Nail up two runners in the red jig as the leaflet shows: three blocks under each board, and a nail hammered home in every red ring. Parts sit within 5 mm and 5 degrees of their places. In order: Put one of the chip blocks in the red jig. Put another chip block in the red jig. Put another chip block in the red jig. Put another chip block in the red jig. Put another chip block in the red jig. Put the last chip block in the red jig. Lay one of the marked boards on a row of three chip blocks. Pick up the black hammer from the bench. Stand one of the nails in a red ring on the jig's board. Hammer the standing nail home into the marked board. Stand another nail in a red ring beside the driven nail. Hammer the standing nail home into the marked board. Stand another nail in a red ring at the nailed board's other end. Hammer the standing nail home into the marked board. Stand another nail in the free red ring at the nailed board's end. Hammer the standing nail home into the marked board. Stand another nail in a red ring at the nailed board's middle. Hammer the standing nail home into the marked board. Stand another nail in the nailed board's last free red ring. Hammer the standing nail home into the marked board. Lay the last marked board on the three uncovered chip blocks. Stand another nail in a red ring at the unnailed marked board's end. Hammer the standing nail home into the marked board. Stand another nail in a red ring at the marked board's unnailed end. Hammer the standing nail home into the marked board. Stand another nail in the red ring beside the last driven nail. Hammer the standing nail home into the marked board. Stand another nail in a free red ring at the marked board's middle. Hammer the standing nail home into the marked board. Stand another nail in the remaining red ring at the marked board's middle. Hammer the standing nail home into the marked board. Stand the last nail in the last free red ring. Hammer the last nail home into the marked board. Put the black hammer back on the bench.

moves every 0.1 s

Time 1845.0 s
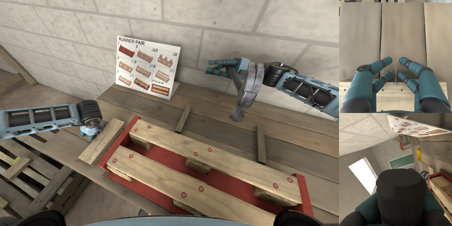C551 R543563366404498529489595470000t518523627i519533641m481514640r481490640e616552277 L407628326457588518538500592013t519515631i519486631m481486631r481514631e382548267 E500550

hold
Rm500489497 L499500499
hold
hold
hold
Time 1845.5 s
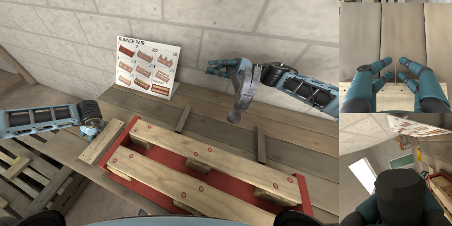C551 R543563366404498529489595470000t519524627i519533641m481510639r481490640e615552277 L407629326457588518538500592013t519515631i519486631m481486631r481514631e381548267 E500550

Rm500490497 Lt500495500i500505500m500505500r500495500
hold
Lt500495500i500505500m500505500r500495500
Lt500495500i500505500m500505500r500495500
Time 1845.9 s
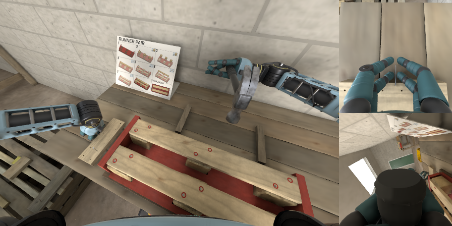C551 R543563366404499529490595470000t519524627i519533641m481507638r481490640e616552277 L407629326457588518538500592004t519510631i519490631m481490631r481510631e381548267 E500550

Rt500532463m500494499 Lt500495500i500505500m500505500r500495500
Lt500495500i500505500m500505500r500495500
Lt500500499i500502499m500502499r500498499
Rm500492498 Lm500502498
